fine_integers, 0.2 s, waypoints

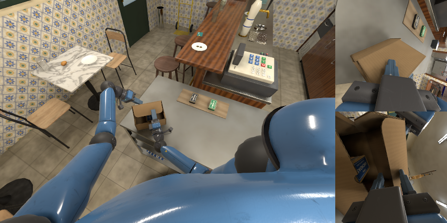R 545 -63 148, 99 -7 8, -8 1 100, 44. L 635 4 175, -10 -66 -75, -46 -64 62, 0. Base. Head -17 57. Camera 97 -21 834, 53 -16 -83, -30 -95 0
54476,-6257,14762,11817,11004,11916,4450,63527,431,17526,23401,-6137,983,0,0,0,0,-3018,9868

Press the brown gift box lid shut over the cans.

54405,-6273,14256,13323,12387,11027,5350,63455,458,17389,23408,-6142,931,38,-13,-1,2,-3014,9868
